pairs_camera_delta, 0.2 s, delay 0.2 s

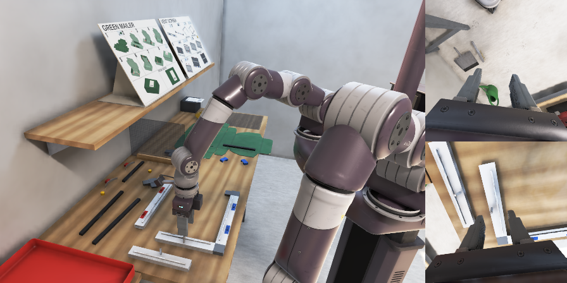R -80 253 855, -4 90 44, 24 -42 88, 45. L 109 423 539, -4 90 44, 58 38 -72, 54. Base. Camera 681, 4 -90 -44

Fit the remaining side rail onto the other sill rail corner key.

R: position x=+0 y=+0 z=+0 | L: position x=+0 y=+0 z=+0 | base forward=+6 left=+11 turn_left=-4.8
